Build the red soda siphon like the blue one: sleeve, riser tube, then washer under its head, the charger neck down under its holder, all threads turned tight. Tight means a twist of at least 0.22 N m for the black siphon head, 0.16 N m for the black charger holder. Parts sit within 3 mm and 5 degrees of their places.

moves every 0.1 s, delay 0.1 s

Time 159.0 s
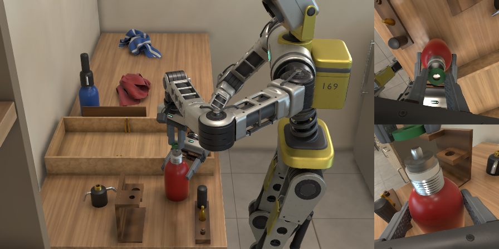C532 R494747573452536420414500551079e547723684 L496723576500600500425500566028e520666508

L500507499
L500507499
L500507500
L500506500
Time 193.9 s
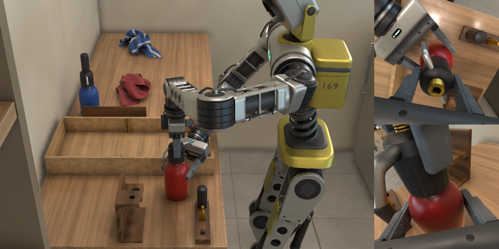C532 R494747573451536421415500553079e548723684 L496727576500600500502500400052e519654510

hold
L501500500500501500518
hold
L500500500
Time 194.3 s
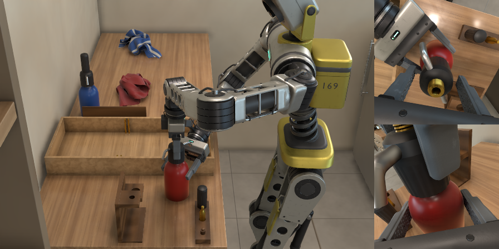C532 R494747573452536420414500552079e547723684 L496727575500600500501500400070e519654510

hold
hold
L500496500
L500490500
L501482500
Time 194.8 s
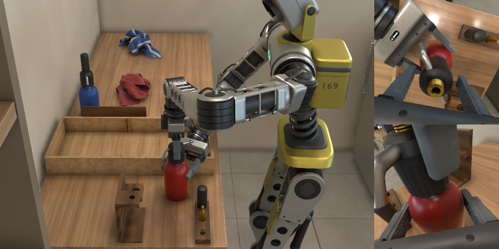C532 R494747573452536420414500551079e547723684 L496726575500600500501500400070e520653510

L503478500500499499480
L512479502502495495500
L524484503505490490500
L540493507508483482500
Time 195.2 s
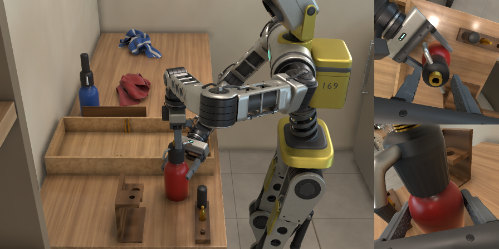C532 R494747573452536420414500551079e547723684 L499718576505600502506502400050e522651507

L554501511509477474500e510509487
L564503515508472467500e510512488
L567499518507470461500
L565491518504470456500
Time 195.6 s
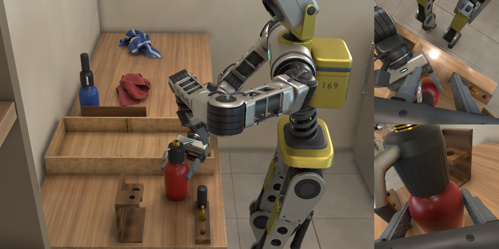C532 R494747573452536420414500551079e547723684 L523717581540589522542503409050e527656501

L559482518501471452500
L552474517498475450500e508517491
L544468515495479449500e507514493
L534463512493484448500e505515496
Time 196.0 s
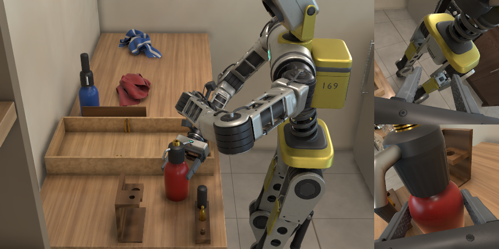C532 R494747573452536420414500551079e547723684 L548708588576546545563462433050e531664498

L524459508491489447500e503515498
L514458505490494447500e500513501
L506458503489498446500e499513502
L497460499490503446500e497513504
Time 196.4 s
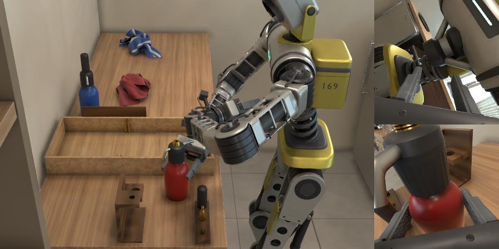C532 R494747573452536420414500551079e547723684 L557691591583489555522416450050e531669498

L489463495491508447500e496513505
L482467492492513448500e495512506
L477472490493516448500e496512506
L471479487495519449500e498513504
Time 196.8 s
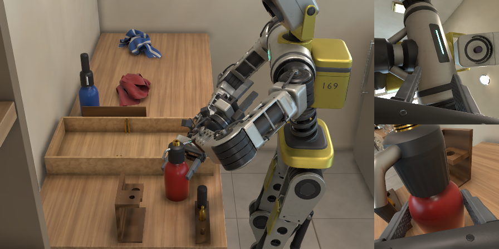C532 R494747573452536420414500551079e547723684 L551675589561438550448422466050e530675500

L467486485497522450500e505519500
L463493482500524451500e512523497
L462500478504525451500e516521494
L462509476507527452500e519520493
